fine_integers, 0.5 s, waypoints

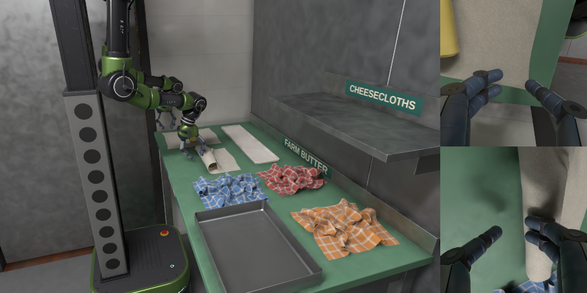R 304 -116 848, 27 -1 -96, 96 -3 27, 30, tips 0 -24 146, 12 23 147, -12 22 147. L 238 302 851, 6 0 -100, -100 0 -6, 29, tips 0 24 146, 12 -22 147, -12 -23 147. Base. Camera 36 -1312 1393, 28 88 -39, 95 -31 -1
30413,-11565,84770,20989,20425,2870,2964,0,-2401,14565,1152,2304,14659,-1151,2242,14670,23803,30198,85128,-21974,21885,-672,2939,0,2395,14594,1151,-2242,14701,-1152,-2264,14690,0,0,0

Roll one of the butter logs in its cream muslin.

32772,-11613,85478,20982,20427,2872,2984,0,-2454,14606,1152,2341,14668,-1152,2337,14667,23798,30197,85128,-21973,21884,-672,2947,0,2364,14588,1152,-2226,14693,-1152,-2213,14684,13,1,-1
